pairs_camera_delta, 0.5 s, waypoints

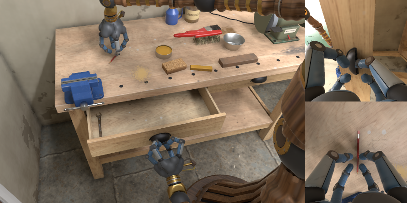R -195 -272 1261, -3 61 79, 38 74 -55, 34, tips 0 -27 178, 26 0 179, 0 27 179, -26 0 179. L 39 164 1101, -25 -85 46, 56 26 79, 5, tips 0 -9 164, 34 0 132, 0 -34 132, -34 0 132. Camera 969, 2 -66 -75

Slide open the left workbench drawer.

R: position x=+8 y=+3 z=+3 rotation rx=-0.9 ry=+1.3 rz=+0.0 grip=+1 thumb thumb_x=+0 thumb_y=-1 thumb_z=+0 index index_x=+0 index_y=+0 index_z=+0 middle middle_x=+0 middle_y=+0 middle_z=+0 ring ring_x=+0 ring_y=+0 ring_z=+0 | L: position x=+2 y=+14 z=+17 rotation rx=-0.5 ry=+0.1 rz=-0.3 grip=-5 thumb thumb_x=+0 thumb_y=-6 thumb_z=-5 index index_x=+0 index_y=+0 index_z=+1 middle middle_x=+0 middle_y=+0 middle_z=+0 ring ring_x=+0 ring_y=+0 ring_z=+0
